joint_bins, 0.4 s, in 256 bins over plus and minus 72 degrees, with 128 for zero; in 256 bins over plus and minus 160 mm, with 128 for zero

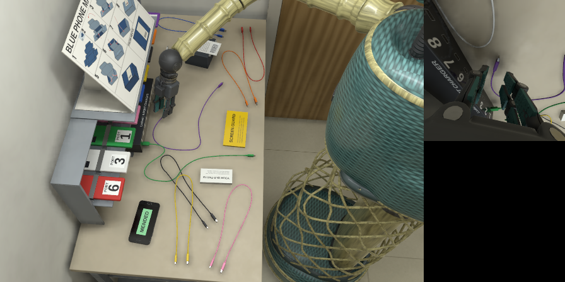R joints 84 20 73 85 90 52 -15, 796 99 58, 7 31 -95, -98 20 -1, 35. Torso joints 813. Base. Camera 181 882 1396, 24 -47 -85, -89 -45 0

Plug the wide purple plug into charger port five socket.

127 127 128 125 128 127 125 39 128 128 128 128
